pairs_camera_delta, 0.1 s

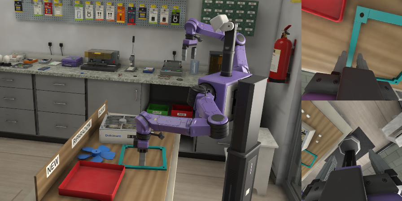R 251 -282 2011, -5 95 31, 66 -20 73, 94. L -41 294 1477, -5 95 30, 1 -30 95, 32. Base. Camera 787, 5 -95 -31

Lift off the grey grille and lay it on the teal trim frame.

R: position x=+0 y=+0 z=+0 rotation rx=+0.0 ry=+0.0 rz=+0.1 | L: position x=-4 y=-59 z=+1 rotation rx=+0.1 ry=+0.0 rz=-0.1 grip=+30 | base forward=+0 left=+0 turn_left=+0.0
